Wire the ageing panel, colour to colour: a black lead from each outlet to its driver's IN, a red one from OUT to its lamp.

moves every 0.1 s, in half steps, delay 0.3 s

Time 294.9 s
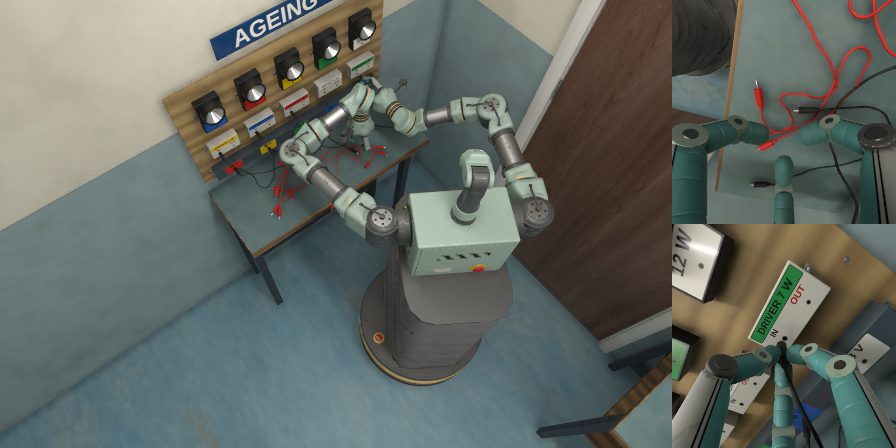C563 R513821556441500581500600500007t500488647i510505647m491505647e612795495 L507850509500600500401500512030t500523632i520488633m480489632e455806464

hold
hold
Rt500516491i483488488m517488488
Rt500522487i476483481m524484481
Rt500523486i475483480m525483480
hold
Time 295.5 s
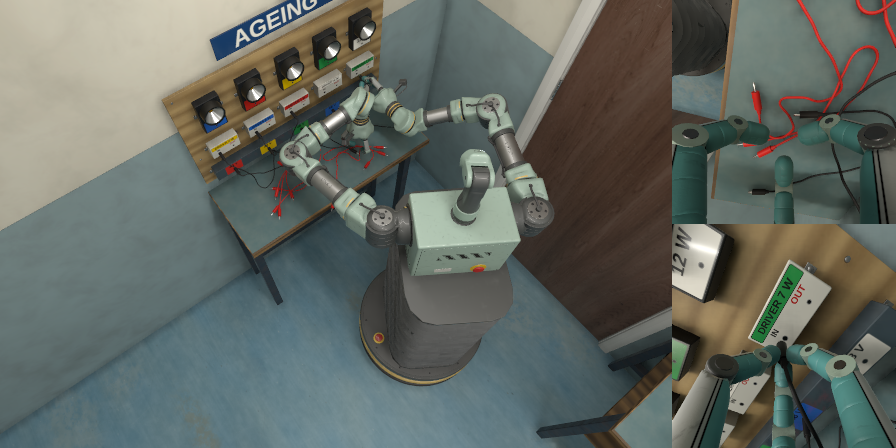C563 R513821556441500581500600501006t500488647i510505647m491505647e612795495 L507853509500600500401500512030t500523632i520488633m480489632e455808464

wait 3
R503496497
hold
hold
R499498502493500496500
R496500507488500492500
R493498510488500492500
R492498512
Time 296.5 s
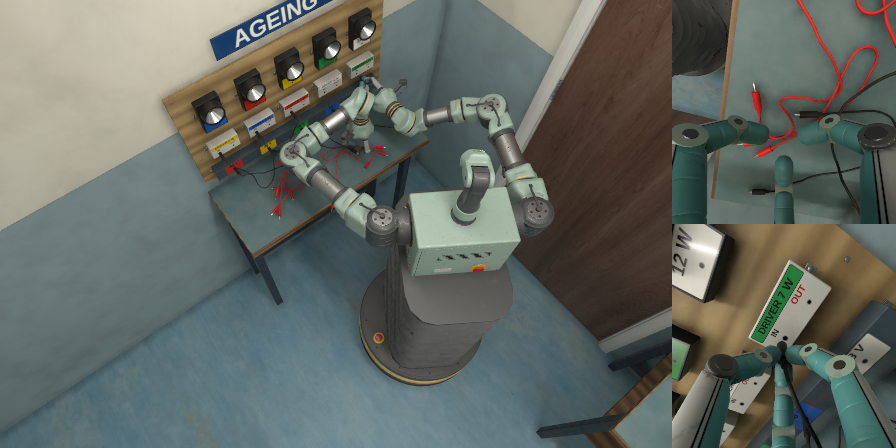C563 R513821556441501581501600500005t500488647i510505646m492504647e612794495 L507853509500600500401500512030t500523632i520488633m480489632e455808464

R492498512
R491498514
R489498513
R488498517
R485500522
